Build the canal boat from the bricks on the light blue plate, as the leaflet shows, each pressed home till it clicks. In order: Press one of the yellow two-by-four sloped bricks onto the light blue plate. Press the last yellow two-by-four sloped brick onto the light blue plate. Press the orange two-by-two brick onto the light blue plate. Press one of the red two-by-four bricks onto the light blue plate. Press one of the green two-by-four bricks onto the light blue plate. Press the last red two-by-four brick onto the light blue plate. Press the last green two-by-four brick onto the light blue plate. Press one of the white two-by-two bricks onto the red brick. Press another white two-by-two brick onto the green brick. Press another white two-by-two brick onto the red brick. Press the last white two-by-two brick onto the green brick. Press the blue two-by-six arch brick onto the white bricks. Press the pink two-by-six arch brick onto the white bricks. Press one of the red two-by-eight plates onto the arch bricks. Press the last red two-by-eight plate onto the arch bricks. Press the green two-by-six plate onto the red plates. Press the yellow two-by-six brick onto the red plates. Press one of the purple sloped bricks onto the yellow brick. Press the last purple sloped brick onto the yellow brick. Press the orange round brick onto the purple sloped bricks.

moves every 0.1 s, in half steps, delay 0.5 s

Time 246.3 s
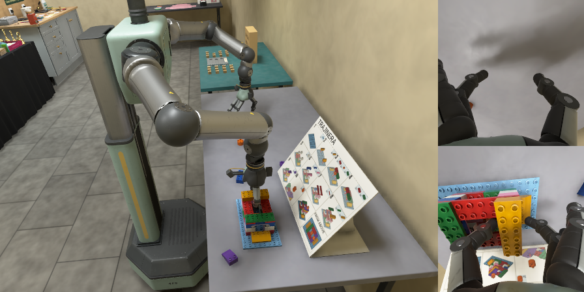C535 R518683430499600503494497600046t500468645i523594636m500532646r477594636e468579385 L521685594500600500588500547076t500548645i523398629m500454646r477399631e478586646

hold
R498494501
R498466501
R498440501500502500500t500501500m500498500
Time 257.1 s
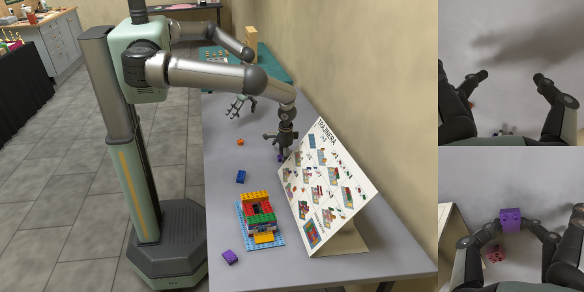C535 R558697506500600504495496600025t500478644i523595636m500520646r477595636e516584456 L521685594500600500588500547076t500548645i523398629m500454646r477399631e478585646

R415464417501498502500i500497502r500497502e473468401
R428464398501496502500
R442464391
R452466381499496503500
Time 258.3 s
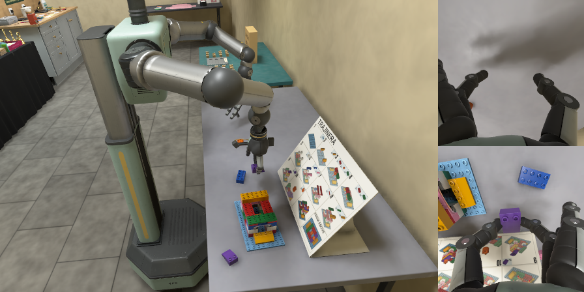C535 R524673457500600503490497599025t500478644i523586642m500520646r477586642e490565400 L521685594500600500588500547076t500548645i523398629m500454646r477399631e478585646

R501518472
R501514489
R499504498498500501500
hold
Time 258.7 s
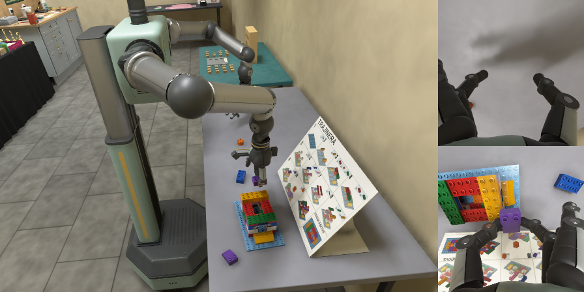C535 R523668433499600503486497599025t500478644i523586642m500520646r477586642e474564388 L521685594500600500588500547076t500548645i523398629m500454646r477399631e478585645

hold
hold
hold
R499498503
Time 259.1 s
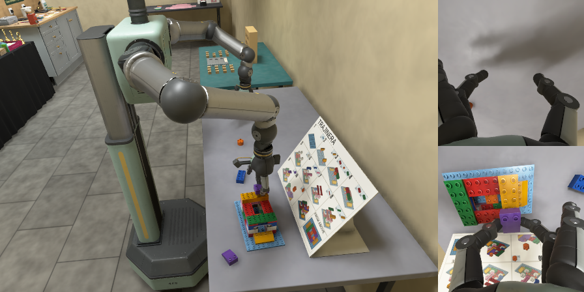C535 R524671429498600502486498599025t500478644i523586642m500520646r477586642e473565388 L521685594500600500588500547076t500548645i523398629m500454646r477399631e478585645

R499498504
hold
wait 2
R496504501500498500500
R496510501
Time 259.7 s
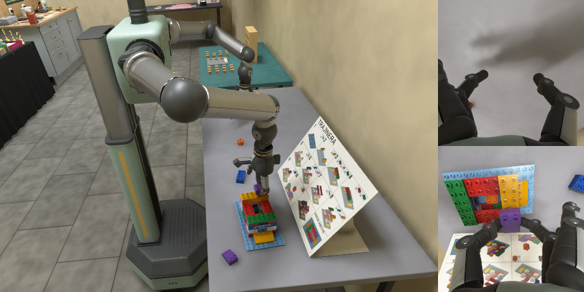C535 R524671430498600502486498599025t500478644i523586642m500520646r477586642e474565388 L521685594500600500588500547076t500548645i523398629m500454646r477399631e478585645

R498510501500498500500
R498506501
hold
hold
hold
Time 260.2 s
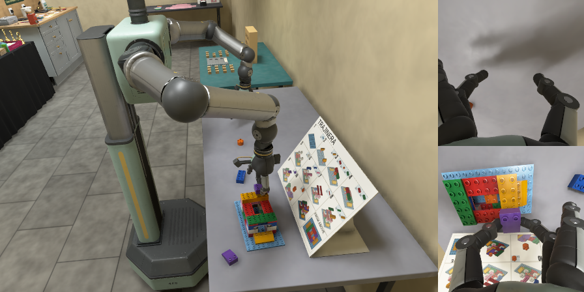C535 R524672430498600502485498599025t500478644i523586642m500520646r477586642e474565388 L521685594500600500588500547076t500548645i523398629m500454646r477399631e478585645

R498500501e503510501
R498504501e499512496
R496506499e499514498
R498506501e502514499
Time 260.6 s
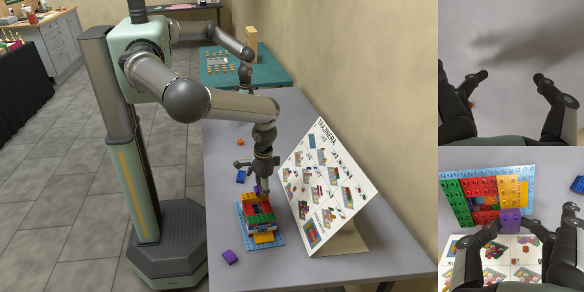C535 R524673430498600502484498599025t500478644i523586642m500520646r477586642e474566388 L521685594500600500588500547076t500548645i523398629m500454646r477399631e478585645

R496512499e505508503
R494518500
R491524499
R491528497
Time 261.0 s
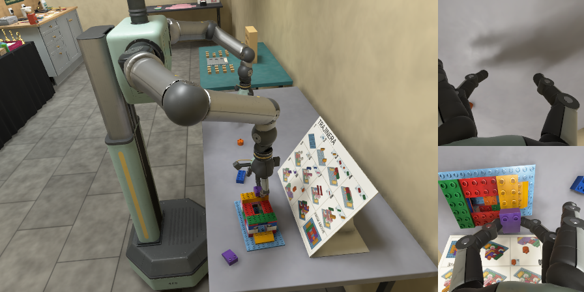C535 R524674430498600502484498599025t500478644i523586642m500520646r477586642e474568388 L521685594500600500588500547076t500548645i523398629m500454646r477399631e478585645

R489524497
hold
hold
R493514498t500513496m500480493
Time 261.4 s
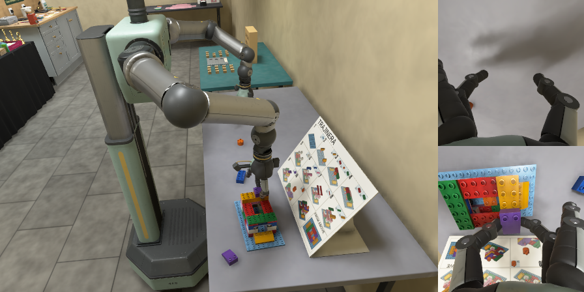C535 R524675430499600502484498599024t500478644i523586642m500520645r477586642e474569388 L521685594500600500588500547076t500548645i523398629m500454646r477399631e478585645

R496504499t500500501m500499500
R496502499t500499500m500500501
R496502501
R496500501t500500499m500499499
R498496501t500499499m500500499
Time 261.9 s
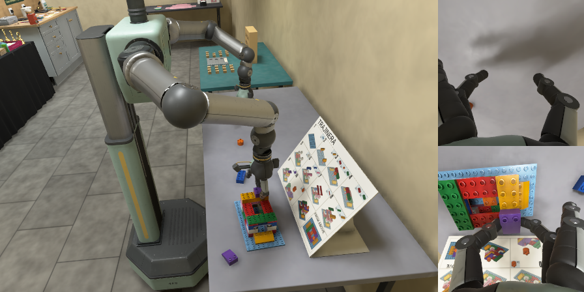C535 R524675430499600502484498599024t500478644i523586642m500520645r477586642e474569388 L521685594500600500588500547076t500548645i523398629m500454646r477399631e478585645

Rt500496500i500501499m500504499r500501499
R498498501t500493500i500508494m500507500r500508494
Rt500494501i500512491m500507501r500512491
Rt500496501i500511492r500511492
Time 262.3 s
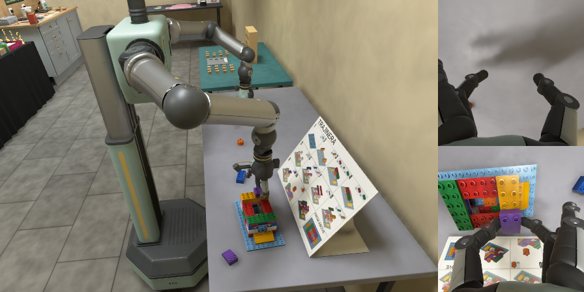C535 R524676430498600502484498599029t500475644i523586642m500522646r477586642e474569388 L521685594500600500588500547076t500548645i523398629m500454646r477399631e478585645

R498494501t500497501i500509493r500509493
R498472501i500506495r500506495
R497450499m500501500
R493448492499490498500
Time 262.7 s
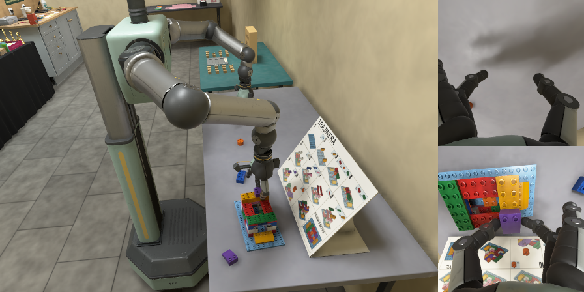C535 R524675430498600502484498599038t500471644i523590639m500527646r477590639e474569388 L521685594500600500588500547076t500548645i523398629m500454646r477399631e478585645

R486458484500478500500i500501499r500501499
R476476466500460500500
R471494451500442500500
R464510442502432499500
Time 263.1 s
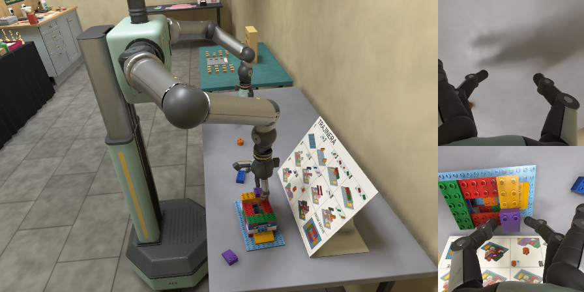C535 R524670430498600502484498599044t500468645i523601630m500530646r477601630e472568387 L521685594500600500588500547076t500548645i523398629m500454646r477399631e478585645

R463516439503428501500
R461520439500428500500
R461520439500426500500
R461520439500426500500
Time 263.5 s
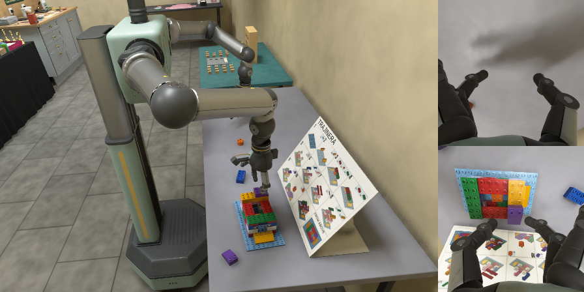C535 R520664424499600502462498593045t500468645i523602629m500531646r477602629e464567383 L521685594500600500588500547076t500548645i523398629m500454646r477399631e478585645

R462520437500424500500
R463524439500424500500
R461530441500428500500
R461536441500428500500
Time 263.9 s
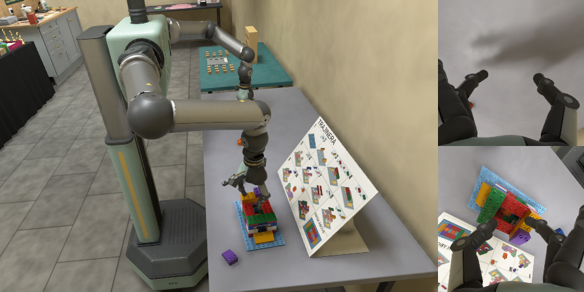C535 R512668411498600502420497560045t500468645i523602629m500531646r477602629e452571379 L521685593500600500588500547076t500548645i523398629m500454646r477399631e478585645

R465538444500430500500
R468540448500434500500e481510500
R470540455498444501500e487510500
R480536471498462501500
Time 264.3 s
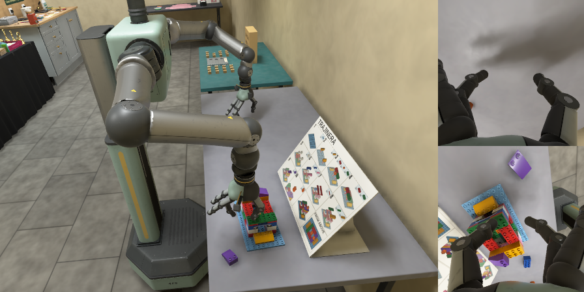C535 R504674397496600501400496508045t500468645i523602629m500531646r477602629e441573377 L521685594500600500588500547076t500548645i523398629m500454646r477399631e478585645

R489532487500480500500
R495518497
R496506499
R498498501
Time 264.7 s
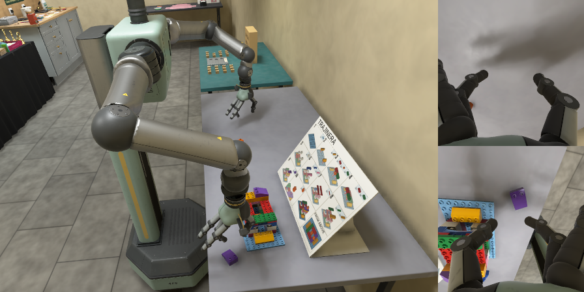C535 R497683385496600499409496459045t500468645i523602629m500531646r477602629e436575377 L521685593500600500588500547076t500548645i523398629m500454646r477399631e478585645

hold
R499500503
R496516501
R494534500497500499500t500502500m500499500
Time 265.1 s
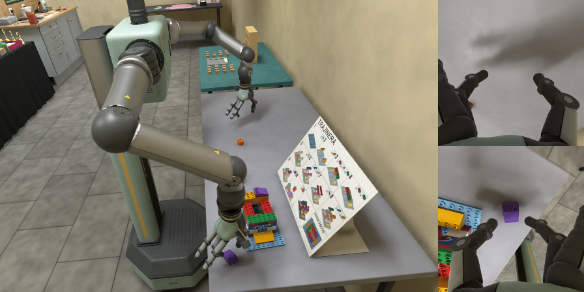C535 R495689382496600498415496447045t500468645i523602629m500531646r477602629e437575377 L521685593500600500588500547076t500548645i523398629m500454646r477399631e478585645

R494536502t500505500m500495500
R497528503t500509500m500492500
R498514501t500511500m500489500
R498502501t500503500m500499500
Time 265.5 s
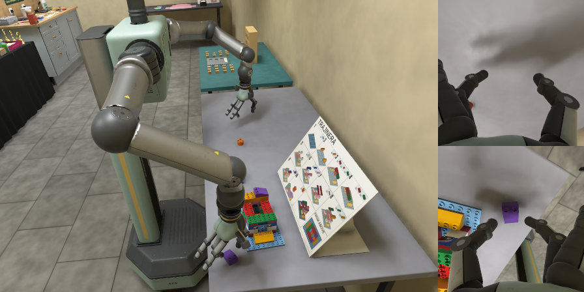C535 R495689381496600498415496447045t500468645i523602629m500531646r477602629e438575377 L521685593500600500588500547076t500548645i523398629m500454646r477399631e478585645

Rt500508498i500498502m500489497r500498502
Rt500517493i500494505m500474489r500494505
Rt500526488m500462480
Rt500526488i500494505m500463480r500494505
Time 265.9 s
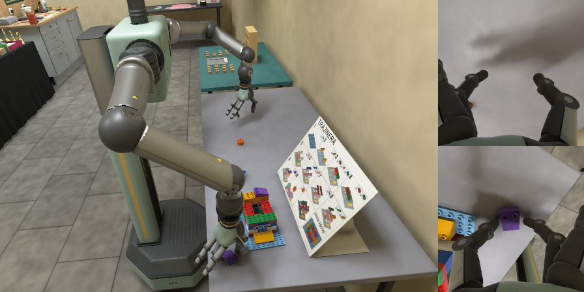C535 R494697381496600497415495447034t500473645i523602629m500525646r477602629e441575377 L521685593500600500588500547076t500548645i523398629m500454646r477399631e478585645

R499494503i500494505m500462480r500494505
R501476508500496500500i500493505r500493505
R504456518500488500500i500493505r500493505
R513440538500474500500i500494504r500494504
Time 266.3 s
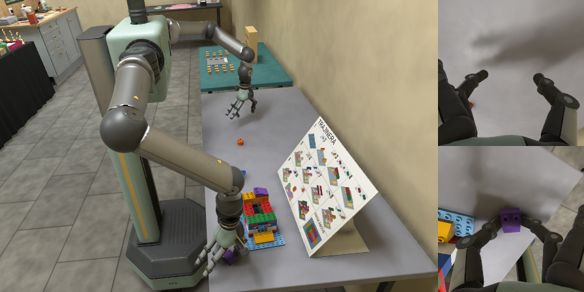C535 R494697381496600497415496447026t500478644i523599632m500521646r477599632e441575377 L521685593500600500588500547076t500548645i523398629m500454646r477399631e478585645

R521430556500460500500i500494503r500494503
R527426567500454500500
R525430568500452500500i500496502r500496502
R526438571500450500500i500495503r500495503
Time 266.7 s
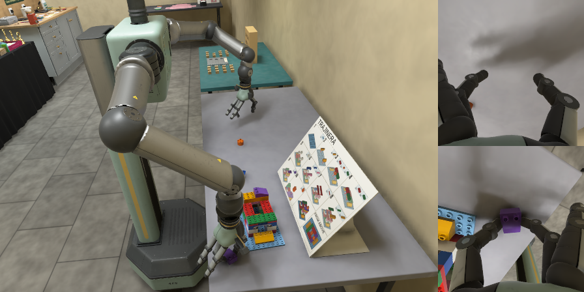C535 R494694382496600497416496446025t500478644i523592638m500521646r477592638e439575377 L521685593500600500588500547076t500548645i523398629m500454646r477399631e478585645

R527448573500448500500
R528458577500446500500
R529466581502444499500
R529472581502442499500
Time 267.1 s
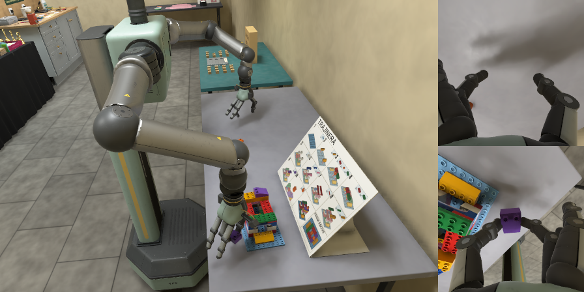C535 R500677396498600496440496420025t500478644i523584642m500521646r477584642e439574377 L521685594500600500588500547076t500548645i523398629m500454646r477399631e478585645

R527474575500446500500
R522478564500454500500
R517486551502464499500
R508506529502480499500
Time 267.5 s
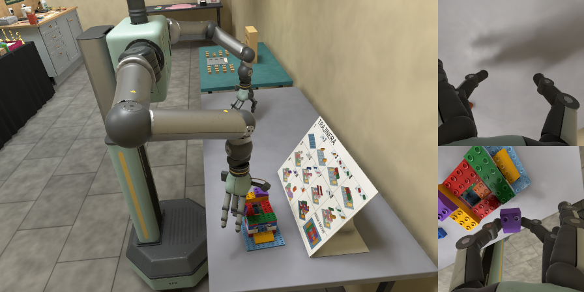C535 R507668413500600496477496403025t500478644i523580645m500521646r477580645e449572378 L521685594500600500588500547076t500548645i523398629m500454646r477399631e478585645

R502522512500492500500
R499520503
hold
hold
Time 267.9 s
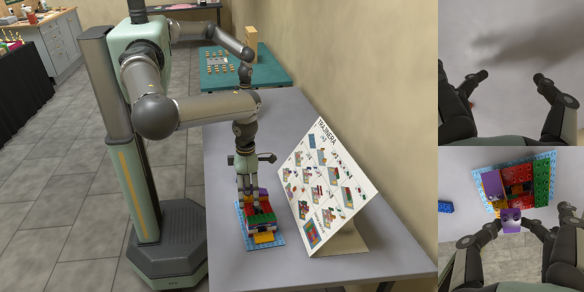C535 R512664426502600496509496401025t500478644i523580645m500521646r477580645e461570382 L521685594500600500588500547076t500548645i523398629m500454646r477399631e478585645

hold
R496502501
R496510499
R496516499
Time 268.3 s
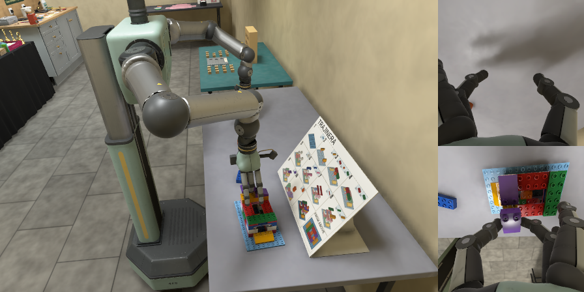C535 R513667428502600496516496401025t500478644i523580645m500521646r477580645e463571383 L521685594500600500588500547076t500548645i523398629m500454646r477399631e478585645

R498518501
R500518500
R500514500
R498508501
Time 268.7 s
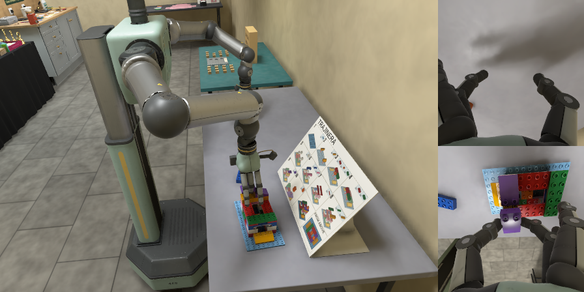C535 R512668428502600496515496401025t500478644i523580645m500521646r477580645e463571383 L521685594500600500588500547076t500548645i523398629m500454646r477399631e478585645

hold
hold
hold
R498500501
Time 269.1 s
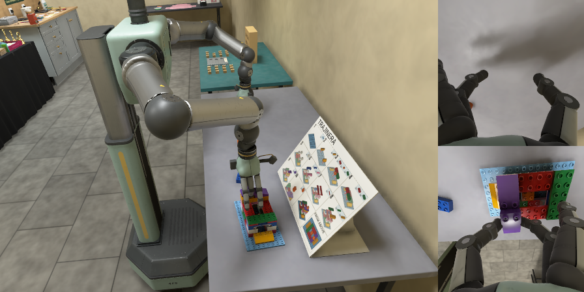C535 R513672428502600496516496401025t500478644i523580645m500521646r477580645e464572383 L521685594500600500588500547076t500548645i523398629m500454646r477399631e478585645

R498502501
R498504501
R498506501
R496512501
R494516500
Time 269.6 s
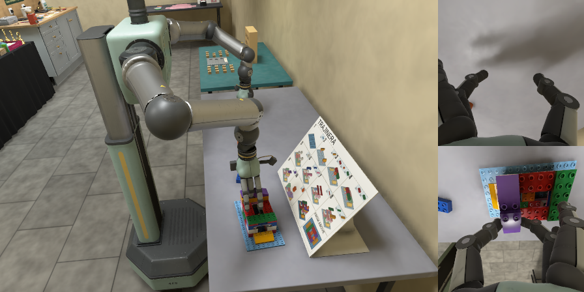C535 R513673428502600496515496401025t500478644i523580645m500521646r477580645e464573383 L521685594500600500588500547076t500548645i523398629m500454646r477399631e478585645

R493522498
R491524499
R491520499
hold
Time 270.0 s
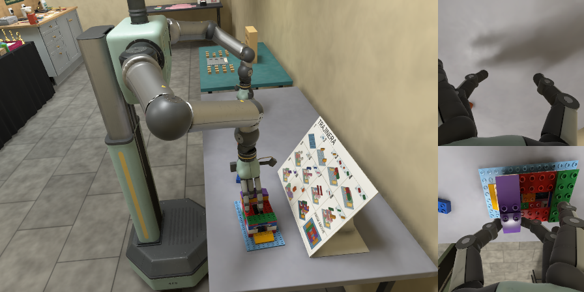C535 R513674428502600496515496401025t500479644i523580645m500521645r477580645e465573383 L521685594500600500588500547076t500548645i523398629m500454646r477399631e478585645

hold
R495510497t500512496m500479493
R497504497t500499500m500499500
R497502499m500500501
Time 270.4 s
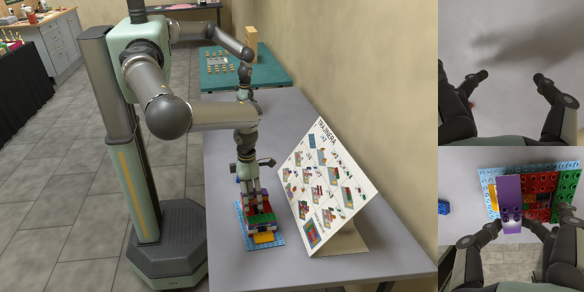C535 R513676428503600496515496401024t500479643i523580645m500522645r477580645e465573383 L521685594500600500588500547076t500548645i523398629m500454646r477399631e478585645

R498500501
Rt500501500m500501500
R498498501t500499500
Rt500496500i500501499m500504499r500501499
R497498499t500492501i500512493m500506500r500512493
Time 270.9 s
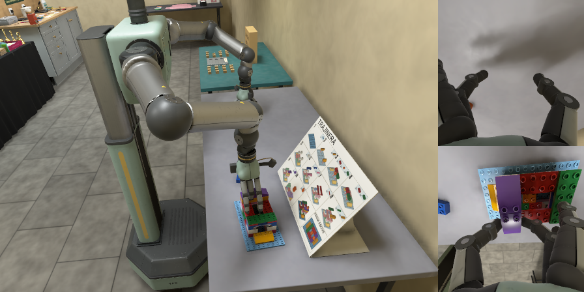C535 R513675428502600496515496401028t500477643i523580645m500523646r477580645e465574383 L521685594500600500588500547076t500548645i523398629m500454646r477399631e478585645

Rt500492501i500514492r500514492
Rt500495501i500513491m500503501r500513491
R499494503t500497501i500509493m500502501r500509493
R499472503
R497448505i500506496m500501500r500506496
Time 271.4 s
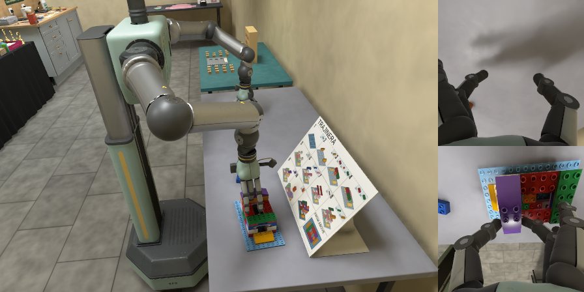C535 R513675428502600496515496401033t500475644i523581644m500526646r477581644e465573383 L521685594500600500588500547076t500548645i523398629m500454646r477399631e478585645

R497446516t500499500
R497456537
R499478572i500506495r500506495
R499500604e592480547 Le503500497
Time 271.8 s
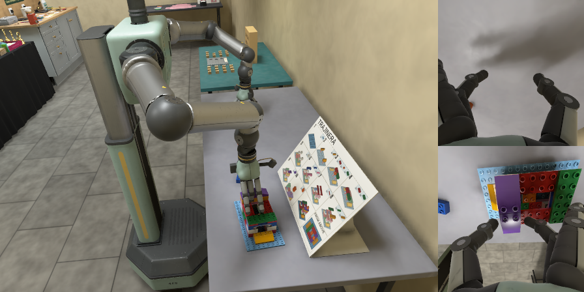C535 R512674428502600496515496401044t500469645i523594637m500530647r477594637e464573383 L521685594500600500588500547076t500548645i523398629m500454646r477399631e478585645

R498514621501498502500e608480565
R497518630e618480587
R494524628500498500500e614488601
R496524628e604502611 Le498508501
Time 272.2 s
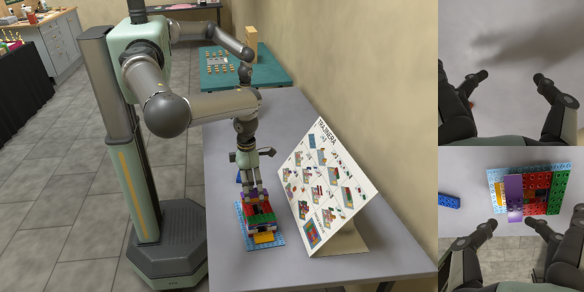C535 R512664434502600497515496401045t500468645i523599633m500531647r477598633e469571385 L521685593500600500588500547076t500548645i523398629m500454646r477399631e478585645

R496524626500498500500e589520616
R496524626e577526618
R499524629e568522627
R498524625
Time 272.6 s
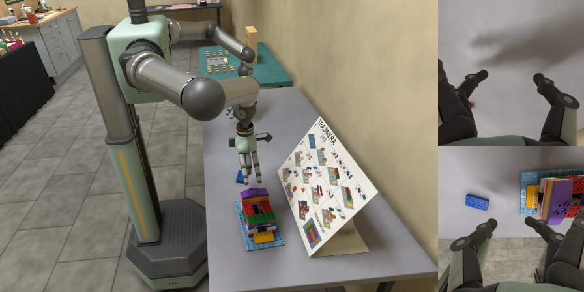C535 R512668461501600496516496401046t500467645i523603629m500531646r477603629e493567403 L521685594500600500588500547076t500548645i523398629m500454646r477399631e478585645

R496524628502498499500
R496522628e529510630
R496524626500498500500e518502642
R499524623e505512635
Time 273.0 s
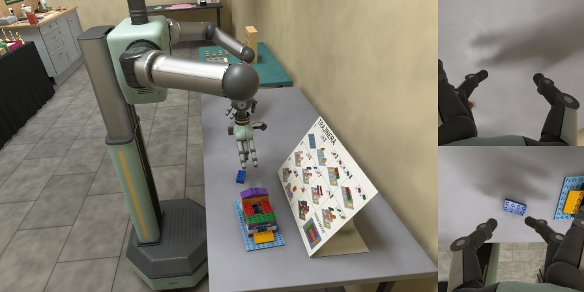C535 R512673488501600496517496402046t500467645i523603629m500531646r477603629e511571429 L521685594500600500588500547076t500548645i523398629m500454646r477399631e478586646

R497526617
R498526600502498499500
R498528568
R499528534
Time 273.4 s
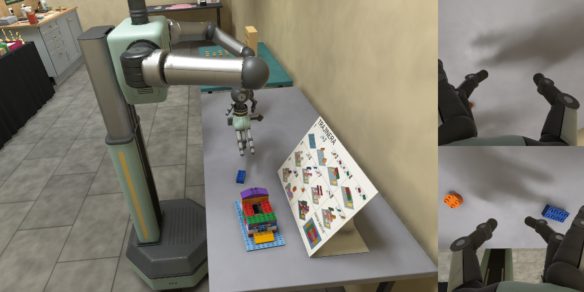C535 R512679516501600496518496402046t500467645i523603629m500531646r477603629e517574459 L521685594500600500588500547076t500548645i523398629m500454646r477399631e478586646

R499518509
hold
hold
R497498499
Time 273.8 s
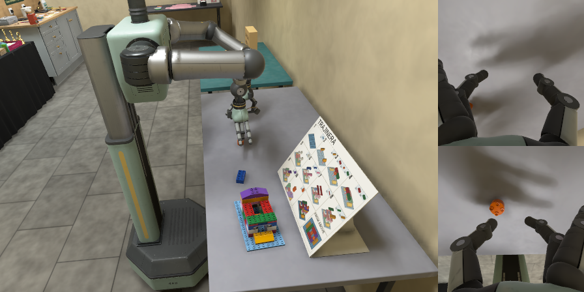C535 R512685541501600496520496402046t500467645i523603629m500531646r477603629e515579481 L521685594500600500588500547076t500548645i523398629m500454646r477399631e478586645

hold
hold
hold
R498498494
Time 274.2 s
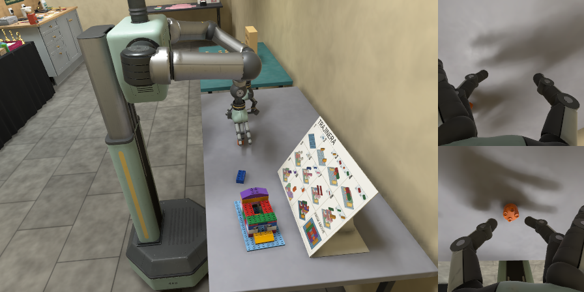C535 R512688543501600496520496402046t500467645i523603629m500531646r477603629e515581482 L521685594500600500588500547076t500548645i523398629m500454646r477399631e478586645

hold
hold
R497500499
hold
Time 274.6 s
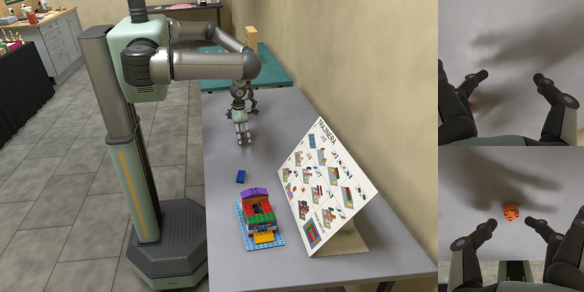C535 R512688543501600496520496402046t500467645i523603629m500531646r477603629e515581482 L521685594500600500588500547076t500548645i523398629m500454646r477399631e478586645

R499508498
R501526497
R501536497t500503500m500497500
R501534497t500507500m500493500
R499522498t500510500m500490500
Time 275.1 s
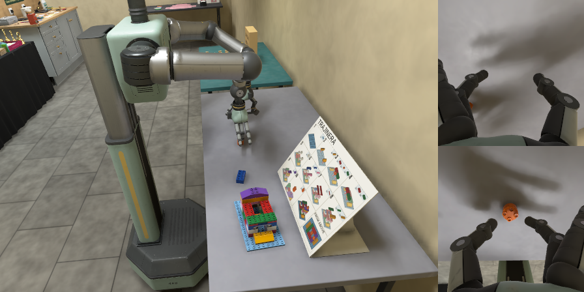C535 R512689543501600496520496402046t500467645i523603629m500531646r477603629e515581482 L521685594500600500588500547076t500548645i523398629m500454646r477399631e478586645

R497508499t500512500m500489500
Rt500504499i500499501m500494499
Rt500512496i500497502m500482493r500497502
Rt500521491i500495505m500468484r500494505
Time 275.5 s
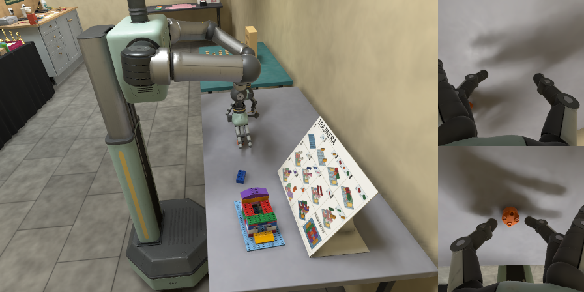C535 R512694543501600496520496402043t500468645i523603629m500530647r477603629e514585483 L521685594500600500588500547076t500548645i523398629m500454646r477399631e478586645

Rt500526488i500494505m500462479r500494505
Ri500494505m500463480r500494505
R499488490500502500500t500526488i500494505r500494505
R500468475500504500500i500493505m500462480r500493505
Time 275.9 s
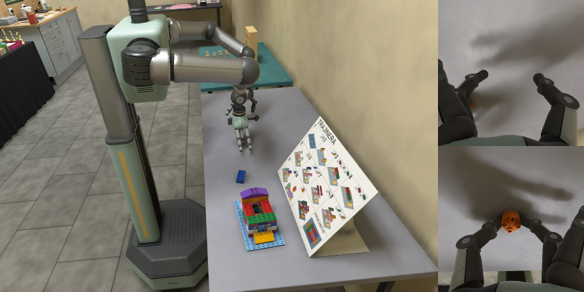C535 R512696543501600496520496402028t500476645i523602629m500522647r477603629e514586484 L521685594500600500588500547076t500548645i523398629m500454646r477399631e478586645

R501456447500508500500t500525489i500493505r500493505
R503454408500512500500
R504458380500516500500i500497502r500496502
R504460374500516500500
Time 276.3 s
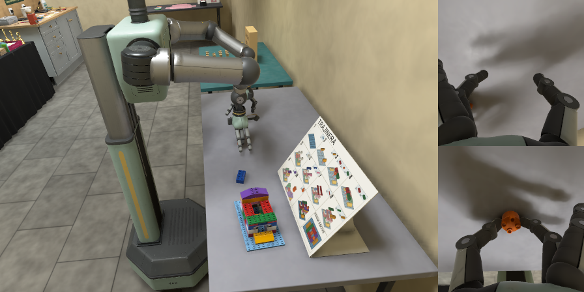C535 R512696542501600496519496402025t500478644i523595636m500520645r477595636e514586483 L521685594500600500588500547076t500548645i523398629m500454646r477399631e478586645

R506458372500518500500
R504458374500518500500r500496502
R504460374498518501500r500495503
R503460370498518501500e459462377 Le505502496
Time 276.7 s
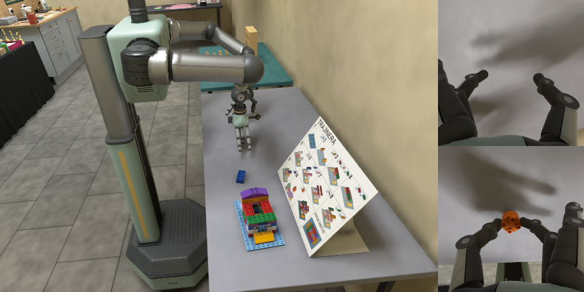C535 R513688529501600496512496401025t500478644i523588640m500520645r477588640e517579464 L521685594500600500588500547076t500548645i523398629m500454646r477399631e478586645

R504460372501516502500e446462381
R506458372501516502500e434470383
R504460374500518500500e423476389
R506460372500518500500e416478399
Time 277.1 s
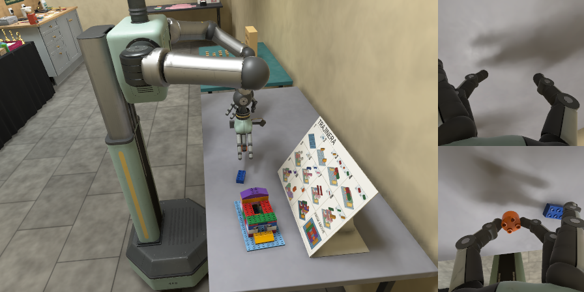C535 R515678498501600496497496400025t500478644i523587641m500520645r477584643e513572436 L521685594500600500588500547076t500548645i523398629m500454646r477399631e478586646

R504466372498518501500
R504472374498518501500
R504480379500518500500
R506486386500516500500
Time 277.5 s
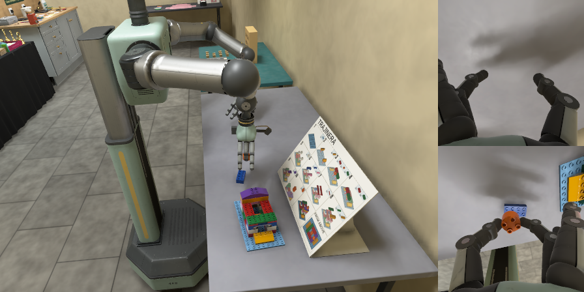C535 R516670473500600497486497401025t500478644i523587641m500520645r477581644e498564409 L521685594500600500588500547076t500548645i523398629m500454646r477399631e478586646

R504498410498512501500
R502514449497506499500
R500518475497504499500
hold
